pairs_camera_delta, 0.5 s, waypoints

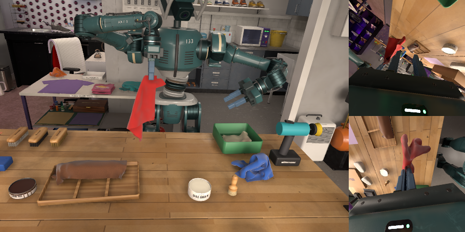R -93 -155 945, -5 96 27, -23 -27 93, 3. L 226 -56 991, -87 46 18, 25 72 -64, 33. Base. Camera 604, 6 -90 -43

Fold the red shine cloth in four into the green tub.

R: position x=+35 y=-45 z=-36 rotation rx=-3.1 ry=+6.4 rz=+1.6 grip=-2 | L: position x=-37 y=-2 z=-13 rotation rx=-15.3 ry=-1.3 rz=+14.4 grip=+3 | base forward=+0 left=+0 turn_left=+0.0
